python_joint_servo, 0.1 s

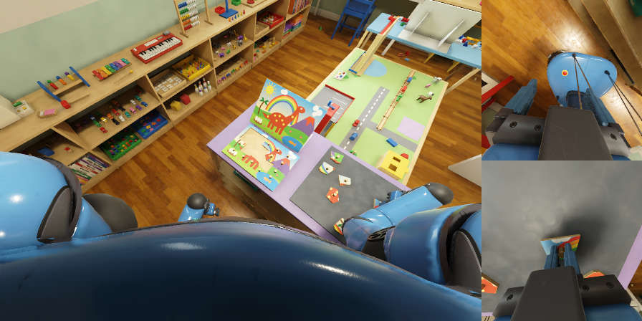R joints 61 23 77 0 -99 -35, 317 -649 810, 0 0 -100, -44 -90 0, 15. L joints -11 -34 119 0 -84 11, 216 190 726, 0 0 -100, 0 -100 0, 94. Torso joints 674. Base. Camera 93 7 1580, 46 5 -89, 11 -99 0
right.servo_j([1.069, 0.397, 1.339, -0.002, -1.734, -0.619])
right.gripper.move(0.015)
left.servo_j([-0.187, -0.600, 2.072, 0.000, -1.472, 0.187])
left.gripper.move(0.094)
torso.move(0.674)
base.move(0.000, 0.000, 0.000)

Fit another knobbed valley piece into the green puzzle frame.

right.gripper.move(0.000)
